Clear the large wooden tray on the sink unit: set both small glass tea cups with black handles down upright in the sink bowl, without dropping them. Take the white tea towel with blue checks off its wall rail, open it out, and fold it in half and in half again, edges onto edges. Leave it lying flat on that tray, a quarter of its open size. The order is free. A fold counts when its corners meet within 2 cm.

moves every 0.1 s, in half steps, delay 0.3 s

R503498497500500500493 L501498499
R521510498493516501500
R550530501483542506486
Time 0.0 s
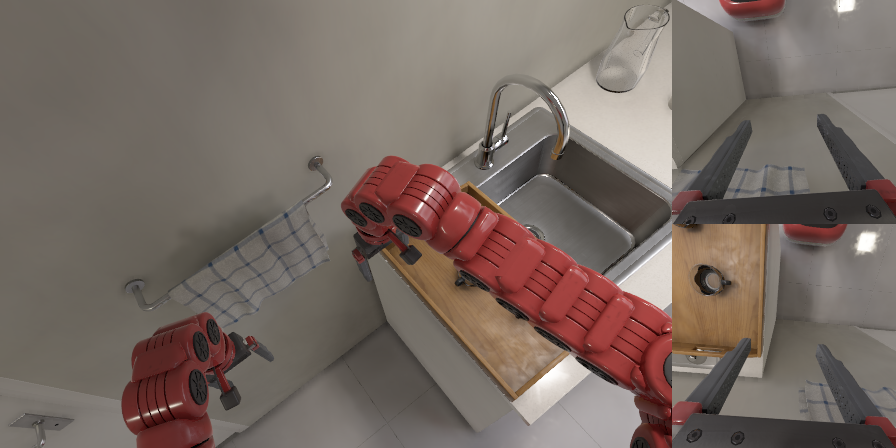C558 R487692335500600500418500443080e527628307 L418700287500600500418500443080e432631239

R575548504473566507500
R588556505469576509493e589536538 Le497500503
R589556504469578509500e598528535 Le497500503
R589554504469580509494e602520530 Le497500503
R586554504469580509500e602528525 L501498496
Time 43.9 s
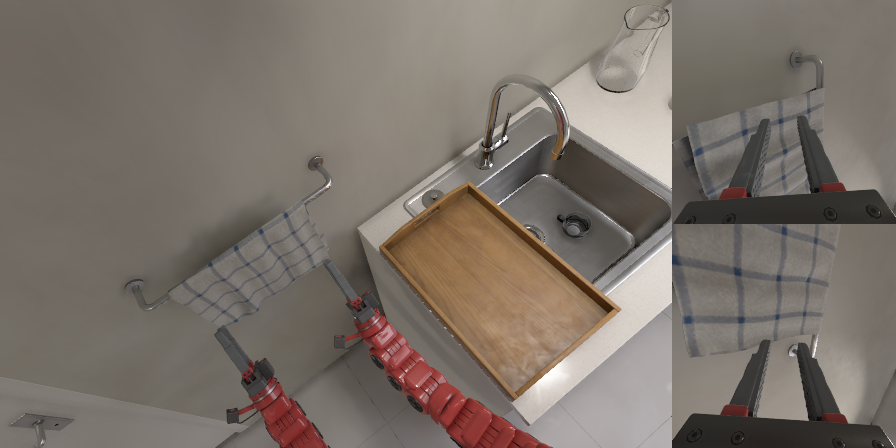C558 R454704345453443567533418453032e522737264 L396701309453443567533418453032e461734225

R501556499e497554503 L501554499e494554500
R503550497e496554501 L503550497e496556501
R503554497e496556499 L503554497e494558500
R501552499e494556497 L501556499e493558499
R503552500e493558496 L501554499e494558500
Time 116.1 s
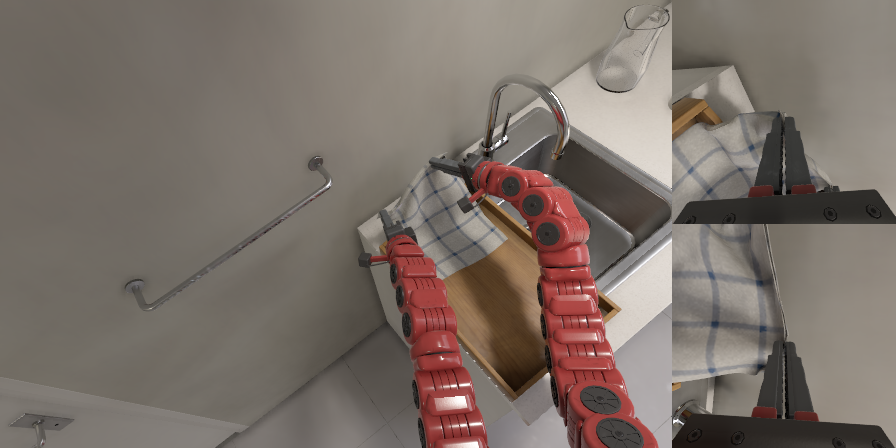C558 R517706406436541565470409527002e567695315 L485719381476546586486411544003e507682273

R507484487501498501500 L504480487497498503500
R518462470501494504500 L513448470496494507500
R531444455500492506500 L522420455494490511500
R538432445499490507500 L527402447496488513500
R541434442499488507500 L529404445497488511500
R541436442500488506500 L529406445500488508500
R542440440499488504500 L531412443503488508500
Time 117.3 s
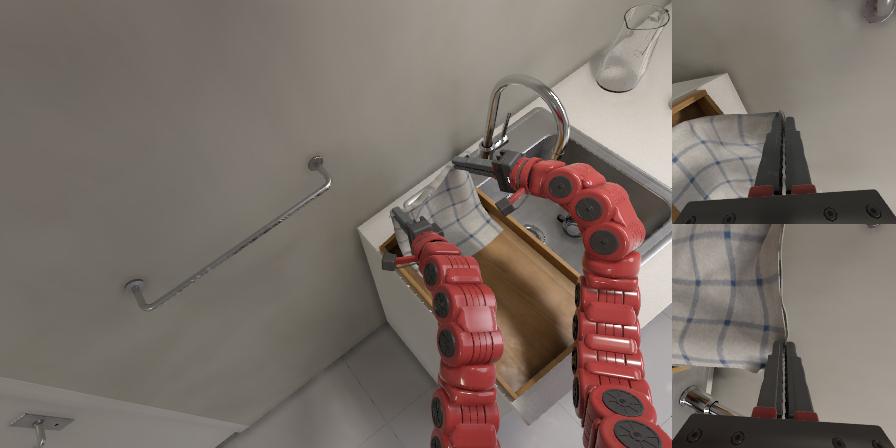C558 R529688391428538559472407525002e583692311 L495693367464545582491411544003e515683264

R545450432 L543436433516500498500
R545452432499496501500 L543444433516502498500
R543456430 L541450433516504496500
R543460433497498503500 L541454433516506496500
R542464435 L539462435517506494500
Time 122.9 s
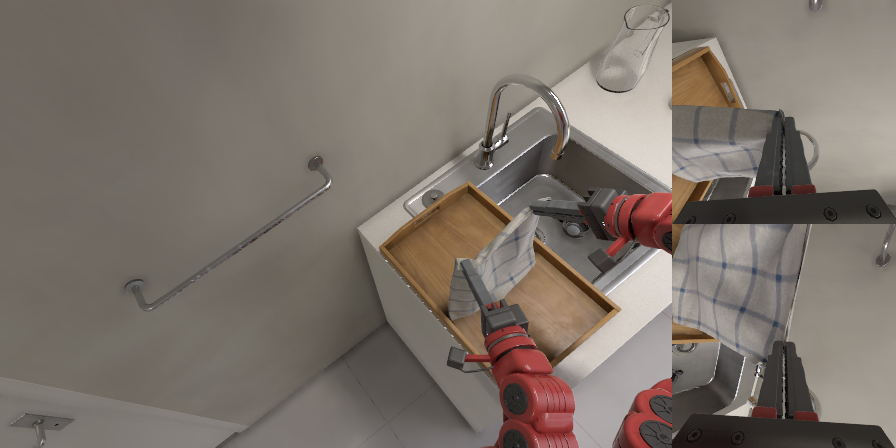C558 R556676351444562555451422538002e616669288 L523677326477524594492403523003e513697243

R475508534 L479508527494498500500
R480504523501502501500 L485504518
L492502506497498500500
hold
hold
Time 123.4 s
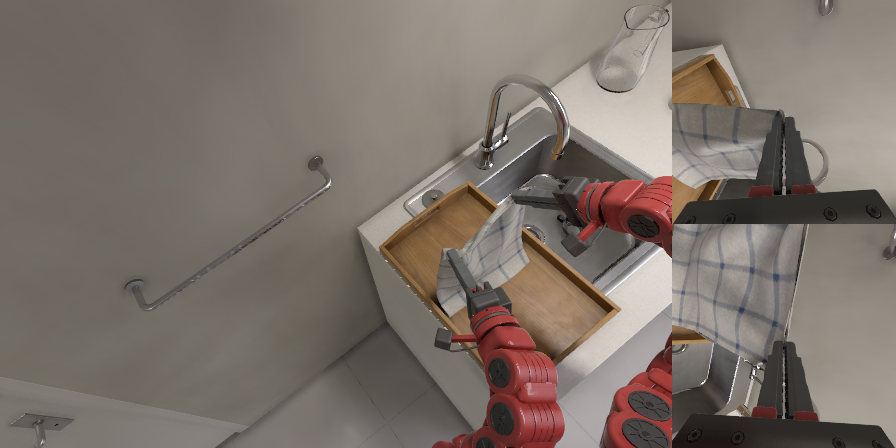C558 R550678360445562556450422538002e608671294 L518680333474529592492404528003e511696246

L500496497
hold
hold
hold
R499498499 L499498499
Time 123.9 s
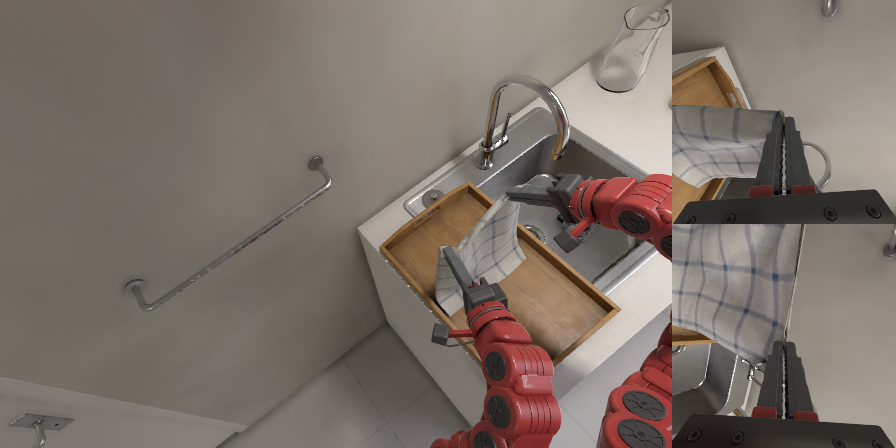C558 R549679361445562557451422538002e606672295 L517680335473531591492405529003e512695247

hold
hold
hold
hold
hold
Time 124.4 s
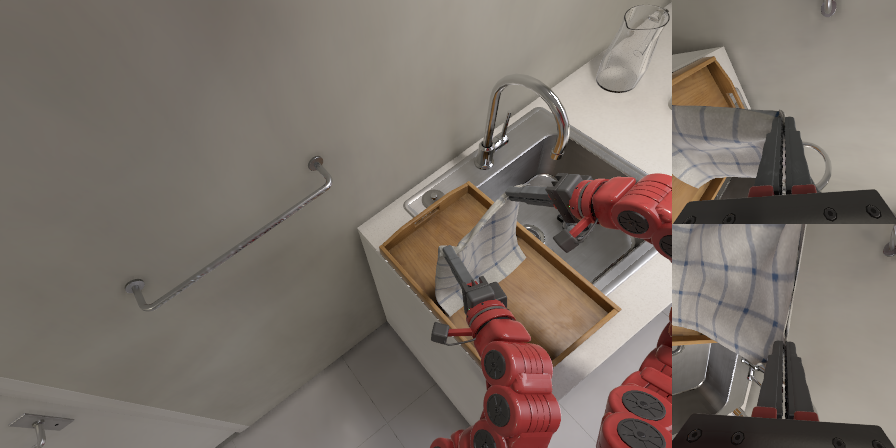C558 R549679362445562557451422538002e606672295 L516681335473531591492405529003e512695247

R492498506501498501500 L492498509499500499500
R483498517501496501500 L482502519494500497500
R476500527501496501500 L475504528493498496500
R476500527501496501500 L475504528493498496500
R483500517 L482502519
hold
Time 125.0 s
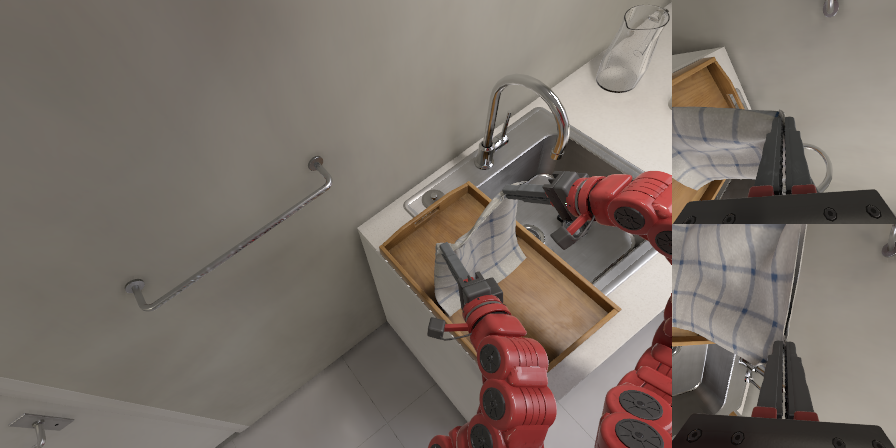C558 R547679364444561556451421537002e605672296 L515681337474533591491405531003e511694248

R499496499
hold
hold
hold
hold
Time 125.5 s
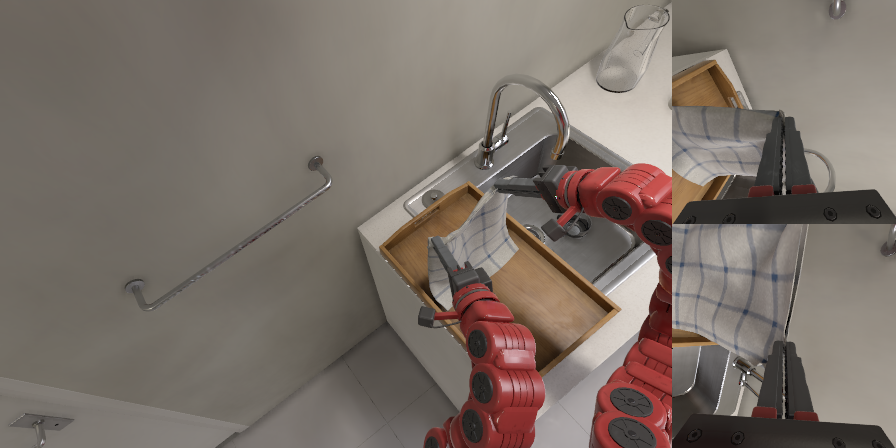C558 R545680367443560555451421536002e601673299 L512682341473535590489406534003e510692251

hold
hold
hold
hold
hold
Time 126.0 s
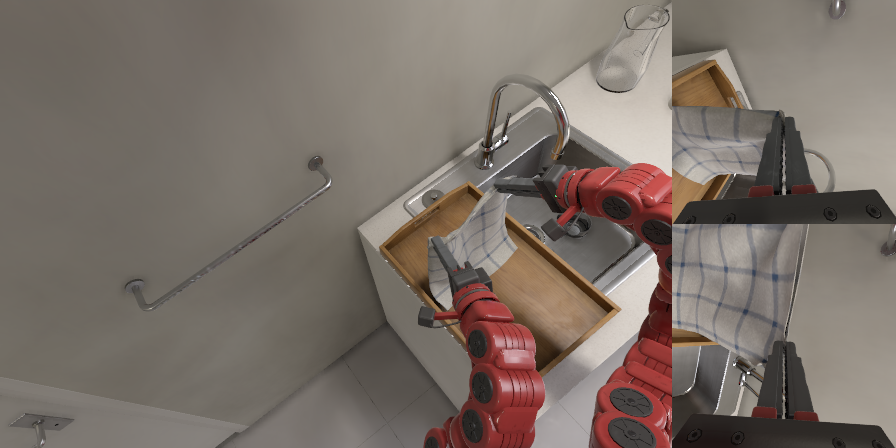C558 R545680367443560555451421536002e601673299 L512682341473535590489406534003e510692251

R490514510499500504500 L490514510496500499500
R482532524497498509500 L483530523493500499500
R475548534496498510500 L476542533491500497500
R473552538496500510500 L475546537490500496500
R473554541496502510500 L472550537490500496500
R472554543499504510500 L472550540490500496500
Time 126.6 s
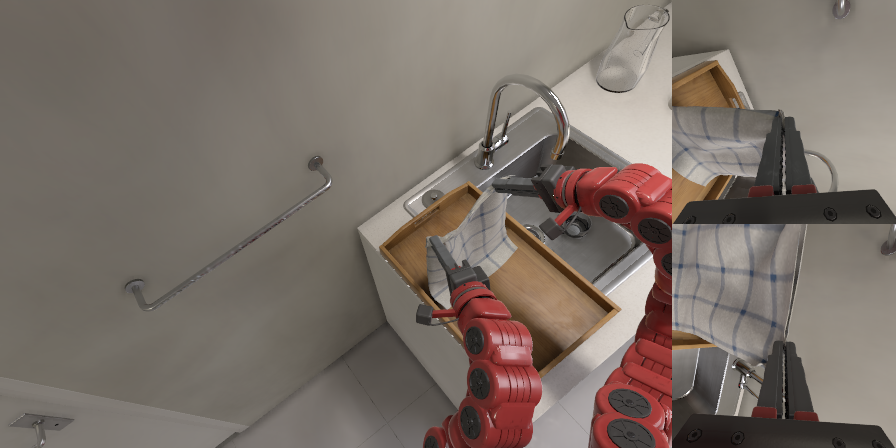C558 R544682369441560555453420536002e600675300 L511684343473537589489407535003e510693252

R468554544499504510500 L469554543493500496500
R468556547500504508500 L465558547491498494500
R466552551503504508500 L465556550493498496500
R466552551504506507500 L462556550491498494500
R466552551506506506500 L464554551494498494500
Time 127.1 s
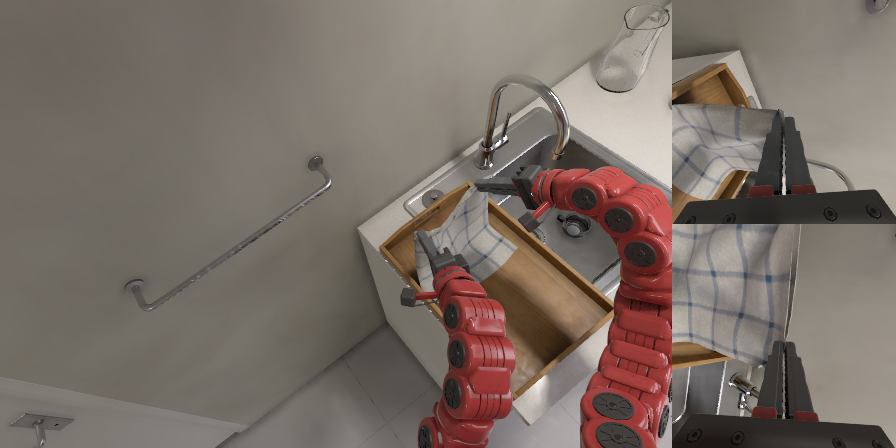C558 R537694379436556553459418539002e592685304 L505695352474544586486410542003e508694256

R466550551510508504500 L464554548496498493500
R465550550510508504500 L465554550496498493500
R468546547510508504500 L465550547496498493500
R478530531 L475536531
R490514516 L487516513
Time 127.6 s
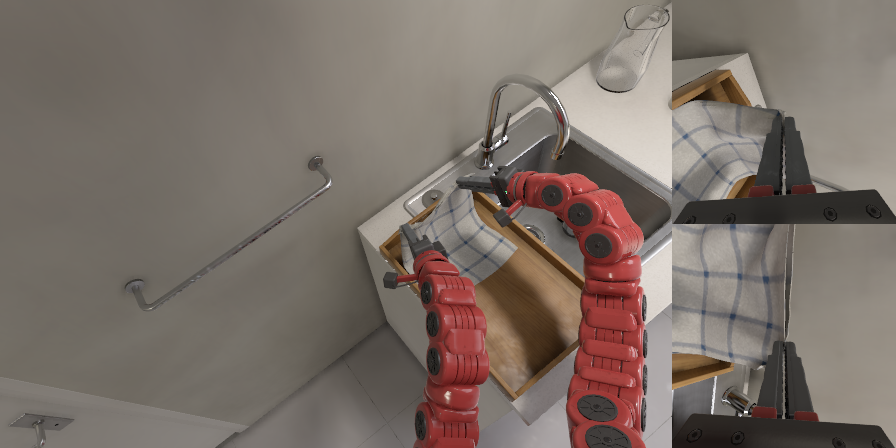C558 R530707390435552556465415539002e582692308 L497708364475550583481413546003e507693262

R497498503503502500500
hold
hold
R500496497
hold
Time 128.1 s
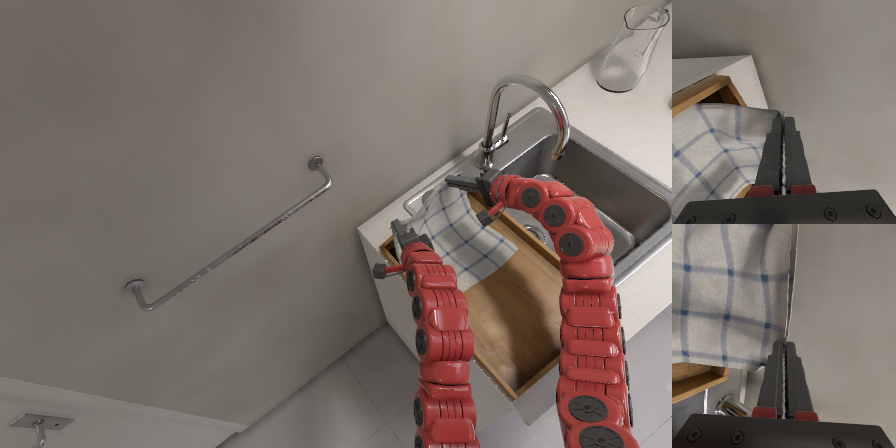C558 R526713397436548560468413536002e576697309 L493715371476552582478415548003e507691266

hold
hold
hold
hold
R515472470499498499500 L515472473500500506500
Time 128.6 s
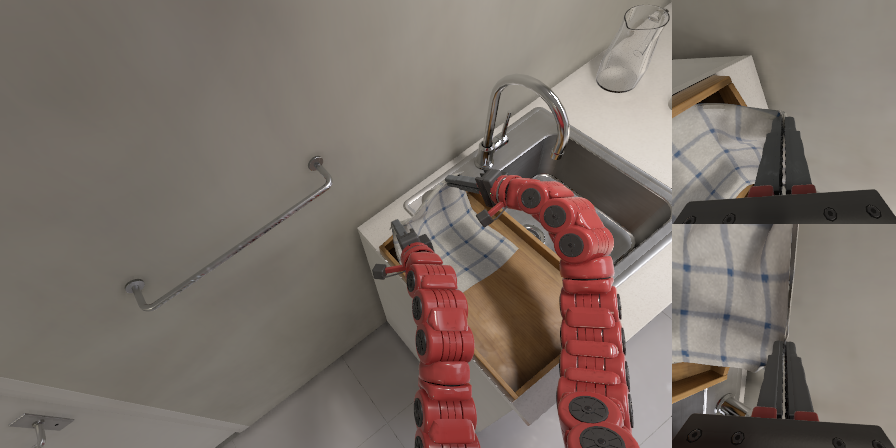C558 R526713397436548560468412536002e576697309 L493715371476552582478415548003e507691266

R531446446497494494500 L531446449501500513500
R543428428496492493500 L543426433503500517500
R546424425494490492500 L545422429506500517500
R546428428 L543426430509500514500
R545428432496494496500 L541428433511500511500
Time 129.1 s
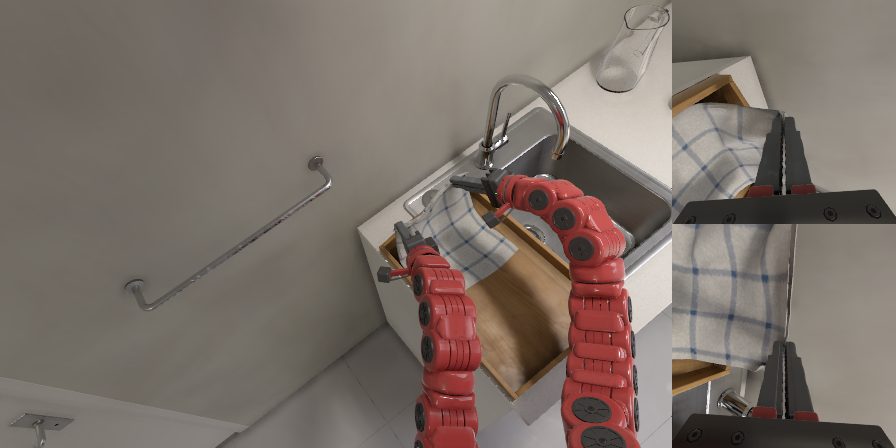C558 R528710394436549559466413536002e579696307 L495712368474551582481414548003e508692264

R542432432494494497500 L539432435513502510500
R541432433 L539430438516502507500
R539436435497494497500 L538436439516502504500
R538440439e552460478 L536444440514504503500
R536450440499494496500e549460478 L534452443513504501500
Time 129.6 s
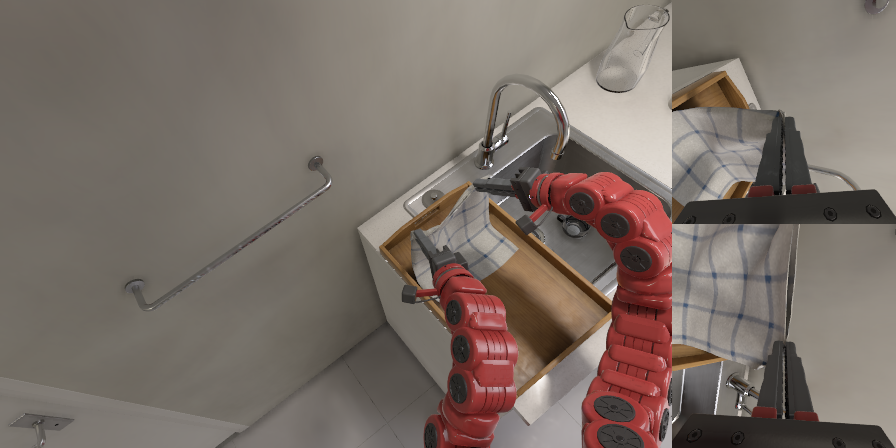C558 R539693378436554555460416537002e593687303 L505694352470541586491409541003e511695256

R535458445499496496500e544466478 L532458447511504500500
R532466447497494494500e538470481 L529468453508502497500
R529476453497494494500 L528478455506504497500
R528484455496496493500 L527486459
R525490457497496492500 L525492460503504497500
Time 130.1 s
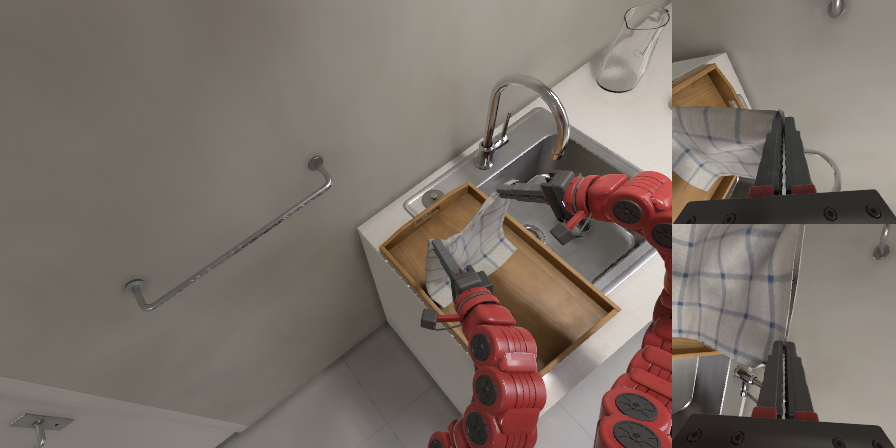C558 R547682365436556552457417536002e604679298 L513684340472532590493405532003e512696250

R524492459497496492500 L524494462503504497500
R527494462497496492500e525480480 L522494463501504496500
R525496460496498493500e524478470 L522494463501504496500
R525496463496498493500 L522494463501504496500
R517496472 L515498473
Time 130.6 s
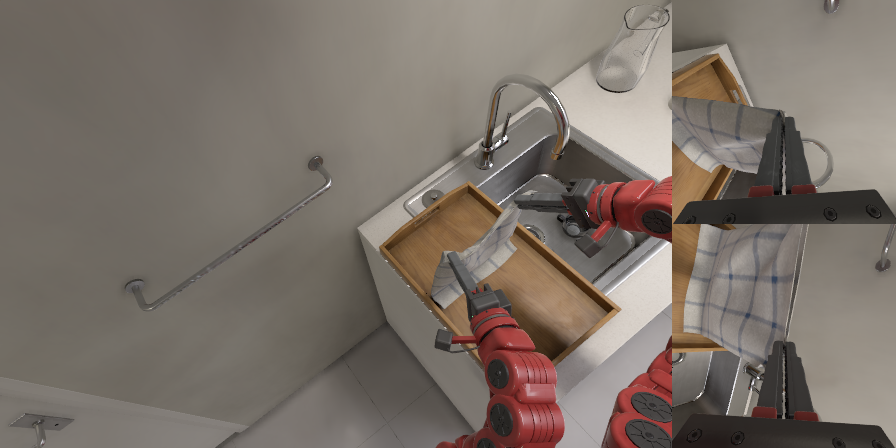C558 R553680356438561549451421537002e611674294 L519682332475531592492405530003e513697246

hold
hold
hold
hold
hold
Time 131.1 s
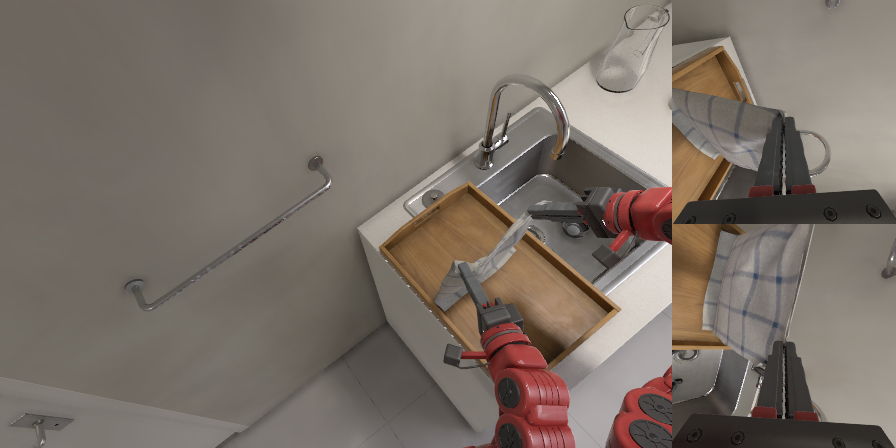C558 R557680351440564547448423538002e615671289 L522681327478531592491405529003e514698243

hold
L500496494
hold
hold
hold
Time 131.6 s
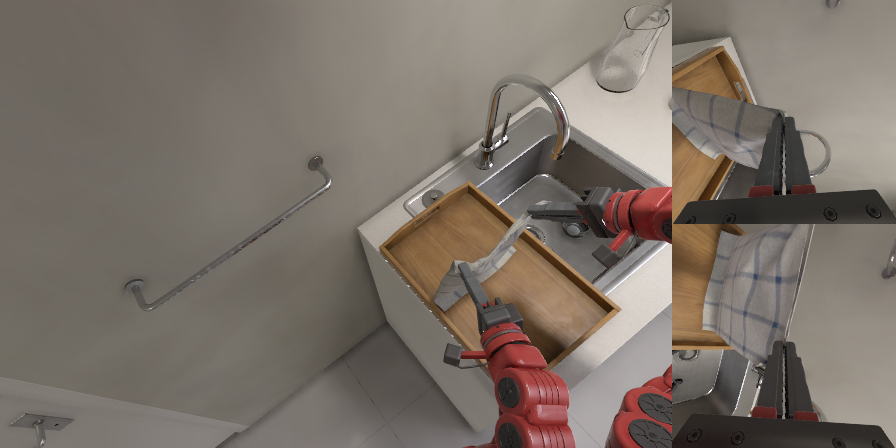C558 R557680351440564547448423538002e615671289 L522682327478531592491405529003e514698243

hold
hold
hold
hold
R500496494 L500498494503500500500
R506498486499500499500 L506500489504502501500
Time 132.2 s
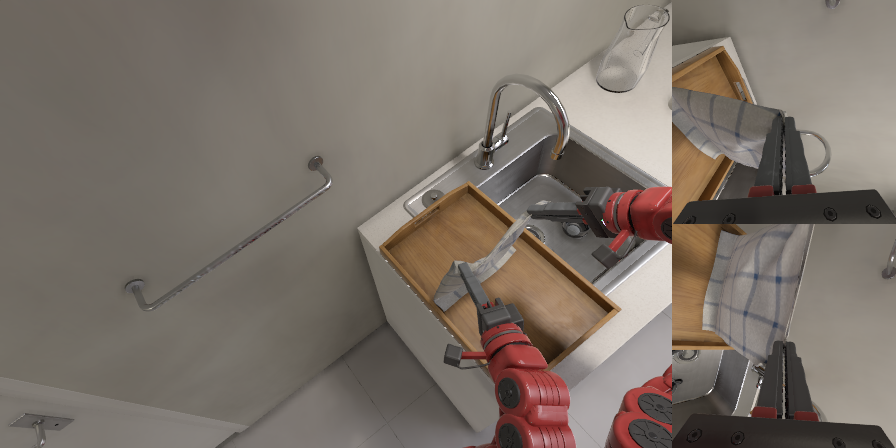C558 R557680351440564547448423538002e615671289 L522681326478531592491405529003e514698243

R513498479 L511500480507502501500
R518498470499500496500 L515500476507504501500
R520498469 L518498473507504501500
R520500469497500497500 L517498474507504501500
R518500470 L514500474507504501500
R513500479499500499500 L510502482
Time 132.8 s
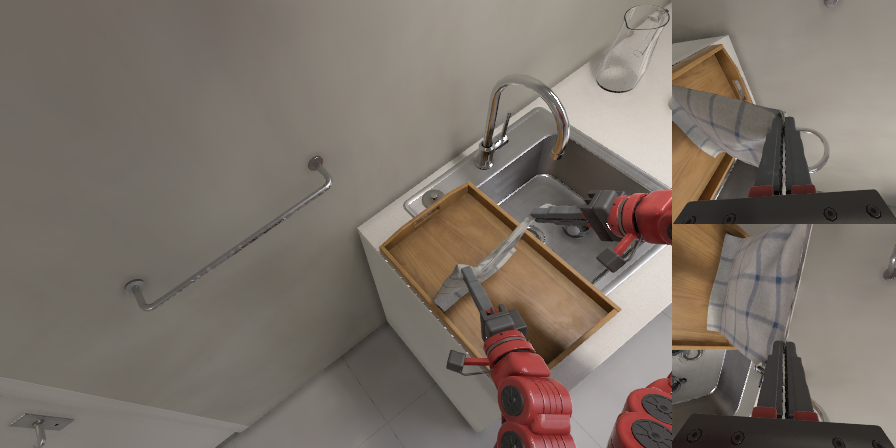C558 R558680349440565547448424538002e617670287 L524682325478528593491404527003e513700241

hold
hold
hold
hold
hold
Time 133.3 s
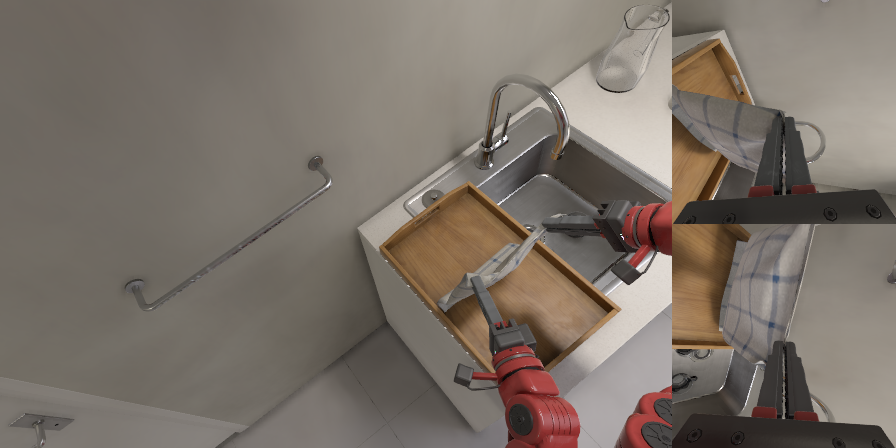C558 R562681344441566546447425539002e621670283 L527682320481524595493403523003e513703238

hold
hold
hold
hold
hold
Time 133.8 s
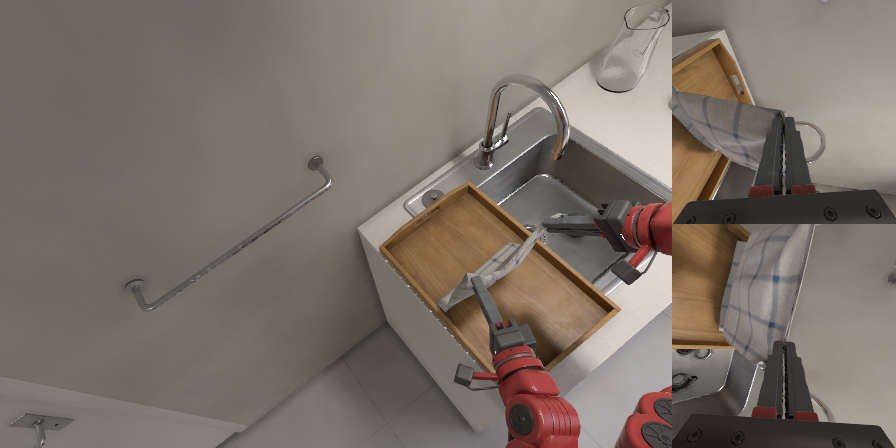C558 R562681344441566546447425539002e621670283 L527682320481524595493403523003e513703238

hold
hold
hold
hold
R485498516504500504500 L485498516500498500500
